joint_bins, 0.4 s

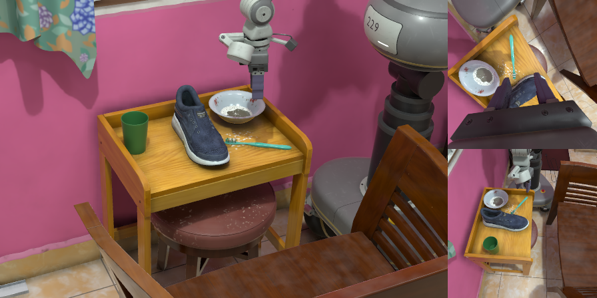R joints 8 66 3 97 -3 20 20, 494 -41 708, -6 3 -100, 40 92 1, 48. Torso joints 145. Camera 1359 1437 1641, -39 -74 -55, -90 44 5

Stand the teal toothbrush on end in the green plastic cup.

141 143 128 112 133 133 127 131 128
